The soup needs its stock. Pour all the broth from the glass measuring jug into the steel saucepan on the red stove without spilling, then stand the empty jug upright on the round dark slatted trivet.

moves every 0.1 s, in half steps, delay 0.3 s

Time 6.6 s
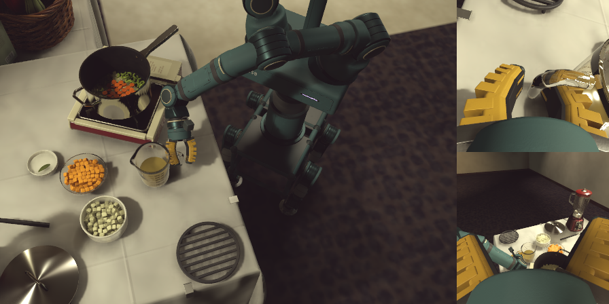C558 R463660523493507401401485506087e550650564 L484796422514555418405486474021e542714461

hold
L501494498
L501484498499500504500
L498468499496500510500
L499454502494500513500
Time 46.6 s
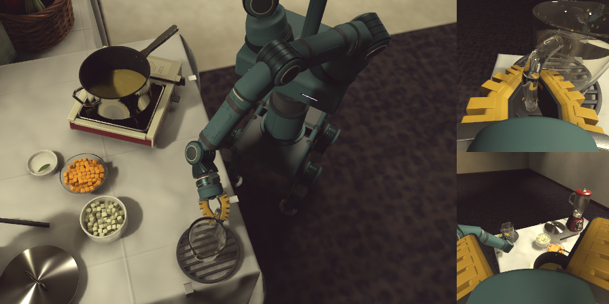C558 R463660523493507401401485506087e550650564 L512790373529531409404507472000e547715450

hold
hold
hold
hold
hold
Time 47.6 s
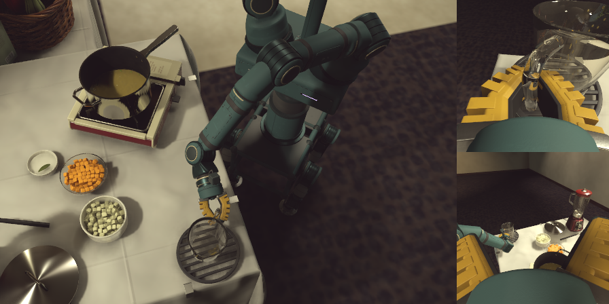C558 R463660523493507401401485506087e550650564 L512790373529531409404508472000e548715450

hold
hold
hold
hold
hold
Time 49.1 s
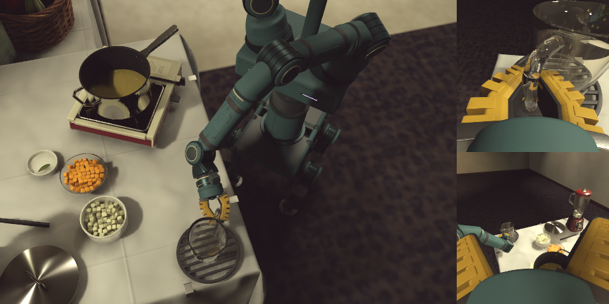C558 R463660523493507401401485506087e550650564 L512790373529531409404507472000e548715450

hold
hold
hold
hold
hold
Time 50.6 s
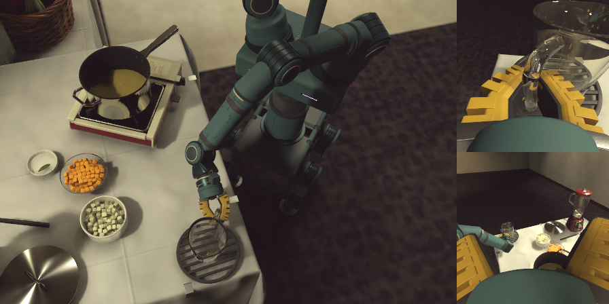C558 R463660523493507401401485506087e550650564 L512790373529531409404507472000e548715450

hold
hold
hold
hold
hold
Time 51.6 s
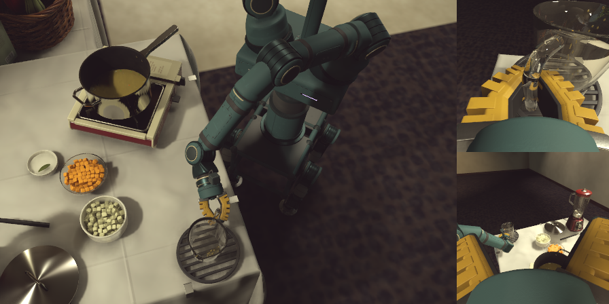C558 R463660523493507401401485506087e550650564 L512790373529531409404507472000e548715450

hold
hold
hold
hold
hold
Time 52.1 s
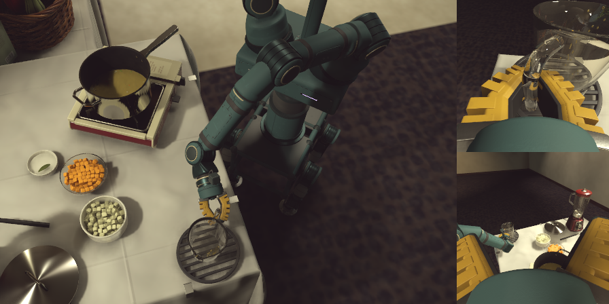C558 R463660523493507401401485506087e550650564 L512790373529531409404507472000e548715450

hold
hold
hold
hold
hold
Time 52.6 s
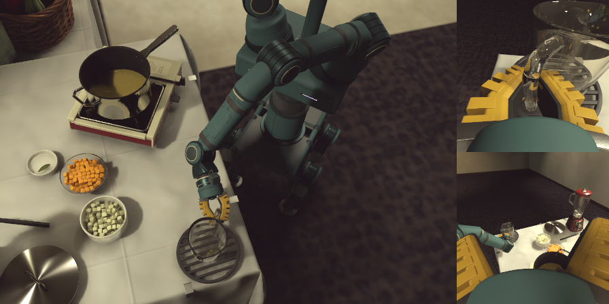C558 R463660523493507401401485506087e550650564 L512790373529531409404507472000e548715450

hold
L502500501499494502500
L502502501497486503510
L499502504495480506507
L501502508492474509500
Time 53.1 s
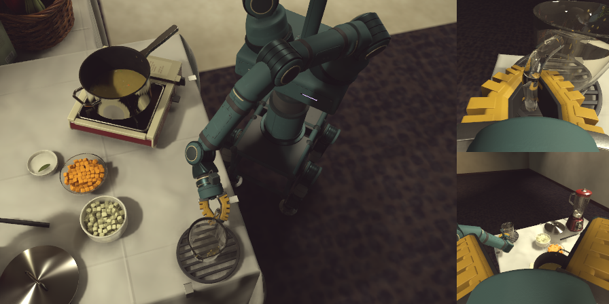C558 R463660523493507401401485506087e550650564 L512790373529531409404507472000e548715450

L501500508492472509500
L499500510491470508500
L498502511491470508500
L498504511492472506500
L498502511493476508500
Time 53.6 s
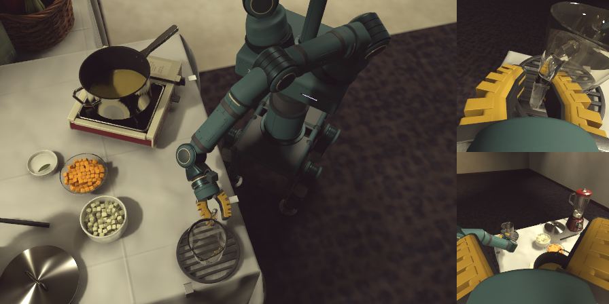C558 R463660523493507401401485506087e550650564 L513791374545529415412500453018e546723450

L498502509495482506506
hold
hold
hold
hold
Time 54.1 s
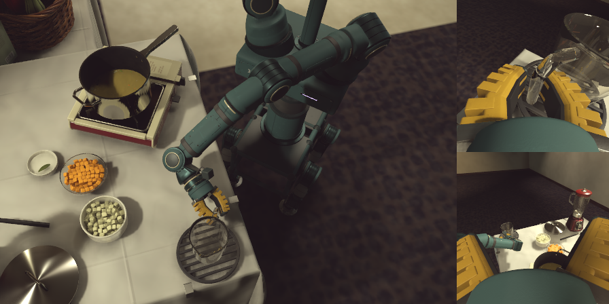C558 R463660523493507401401485506087e550650564 L512791377562527426426490434015e544735451

hold
L500500500500498500500
hold
L502500501500500500500
hold
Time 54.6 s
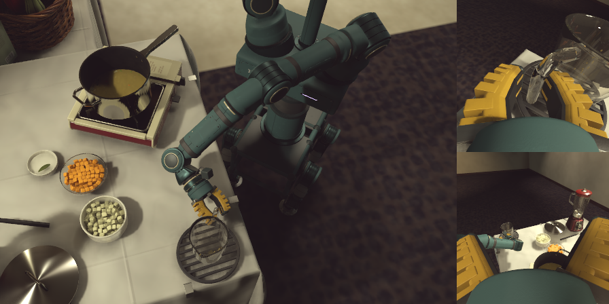C558 R463660523493507401401485506087e550650564 L512791377563527427426490433023e544736451

hold
L498500499
hold
hold
hold
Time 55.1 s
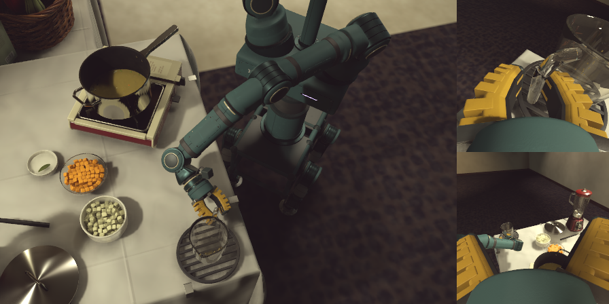C558 R463660523493507401401485506087e550650564 L512791377563526427427490433023e544736451

hold
hold
hold
hold
hold
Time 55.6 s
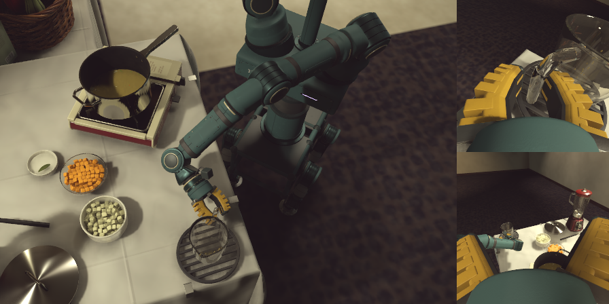C558 R463660523493507401401485506087e550650564 L512791377563527427427490433023e544736451

hold
hold
hold
hold
hold
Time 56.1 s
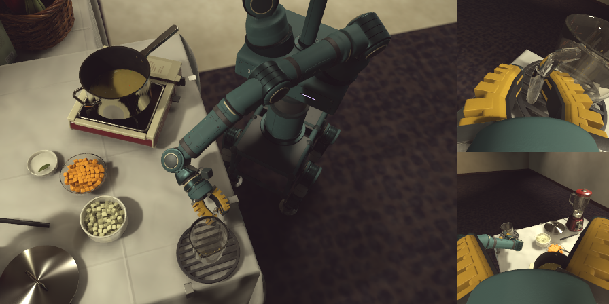C558 R463660523493507401401485506087e550650564 L512791377563527427427490433023e544736451

hold
hold
hold
hold
hold
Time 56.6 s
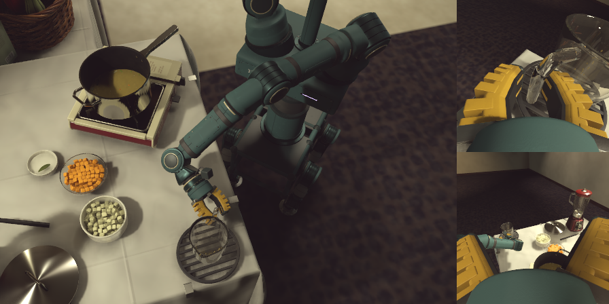C558 R463660523493507401401485506087e550650564 L512791377563527427427490433023e544736451

hold
hold
hold
hold
hold
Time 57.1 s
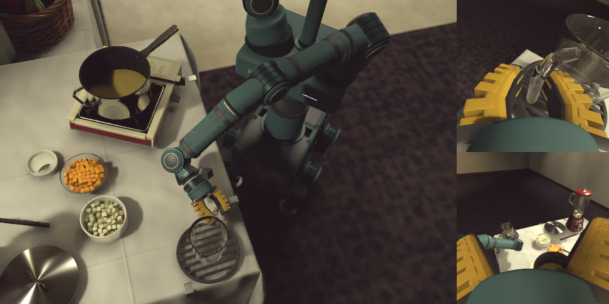C558 R463660523493507401401485506087e550650564 L512791377563527427427490433023e544736451

hold
hold
hold
hold
hold
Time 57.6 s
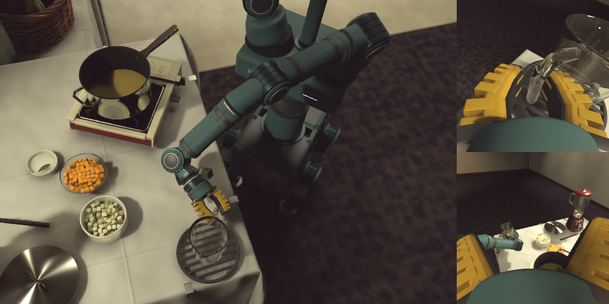C558 R463660523493507401401485506087e550650564 L512791377563527427427490433023e544736451

hold
hold
hold
hold
L493500508
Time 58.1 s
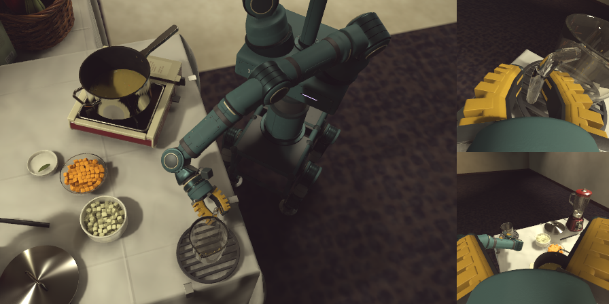C558 R463660523493507401401485506087e550650564 L512791377563527427427490433023e544736451

L487500515
L482498521
L478498526
L471494533504504501500
L463488540510508504537
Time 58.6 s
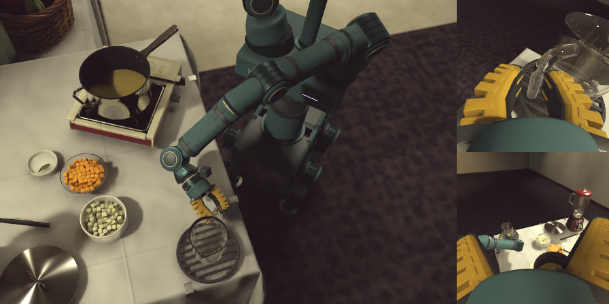C558 R463660523493507401401485506087e550650564 L511791379563527427427490433023e543737452

L463480540516514506500
L470476535522520508500
L474466530525522508500
L475458529525520508500
L478450526520516507500
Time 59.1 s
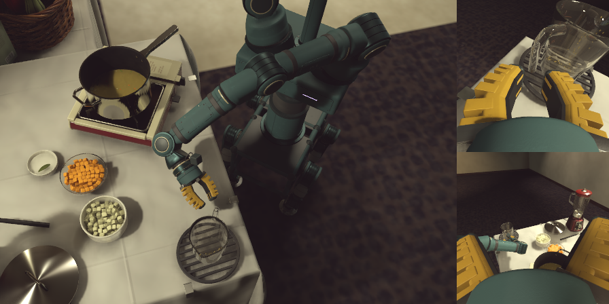C558 R463660523493507401401485506087e550650564 L502789388558533425423493437023e541731456

L480446523516512506500
L487458515510506504500
L492470509504504501500
L496486505
hold
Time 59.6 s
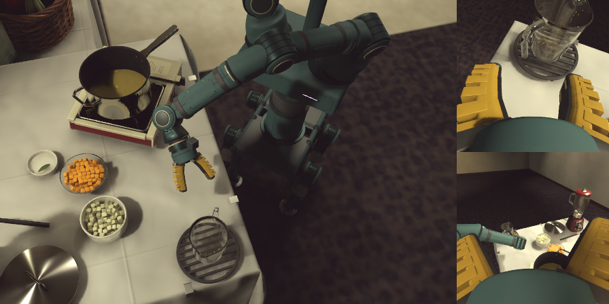C558 R463660523493507401401485506087e550650564 L496777396542551425413498450062e545711457

hold
hold
hold
hold
hold
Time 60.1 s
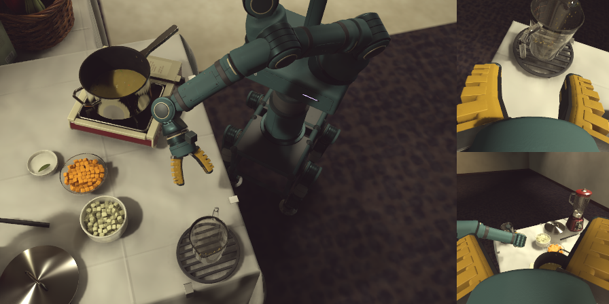C558 R463660523493507401401485506087e550650564 L495773397540553425412499452062e546707457

hold
hold
hold
hold
hold
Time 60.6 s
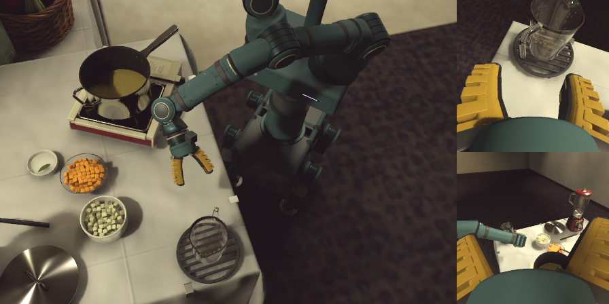C558 R463660523493507401401485506087e550650564 L495773397540553425412499452062e546708457

hold
hold
hold
hold
hold
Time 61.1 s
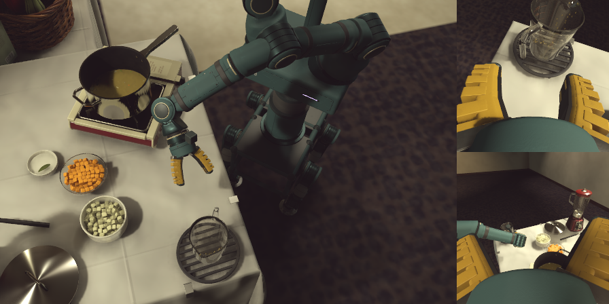C558 R463660523493507401401485506087e550650564 L495773397540553425412499452062e546708457

hold
hold
hold
hold
hold
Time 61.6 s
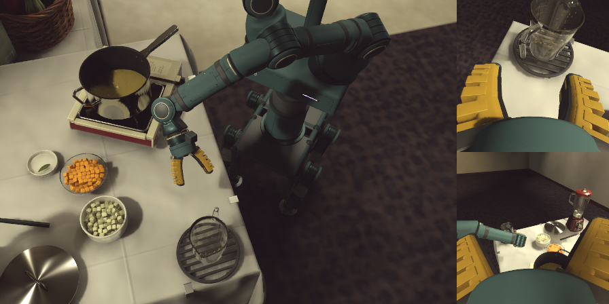C558 R463660523493507401401485506087e550650564 L495773397540553425412499452062e546708457

hold
hold
hold
hold
hold
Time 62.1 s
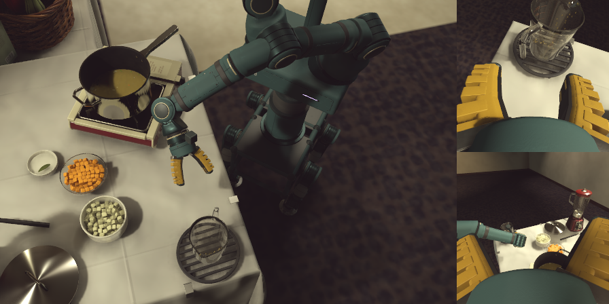C558 R463660523493507401401485506087e550650564 L495773397540553425412499452062e546708457

done
